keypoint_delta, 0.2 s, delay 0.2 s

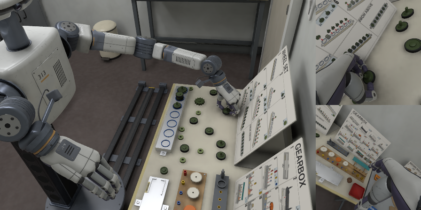R -199 537 357, 0 100 0, 96 0 -26, 96, tips 15 -12 123, 21 106 124, 4 106 125, -13 107 122, -28 104 102. L 223 866 884, 0 100 0, -70 0 71, 18, tips 17 -23 107, 17 -69 108, 6 -44 69, -10 -40 61, -21 -39 55. Base. Camera 872, -6 67 74, 100 9 0

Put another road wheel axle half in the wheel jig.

R499500500 L438460497511501490490501511t500491497i501509497m500500496r500499497l500499498
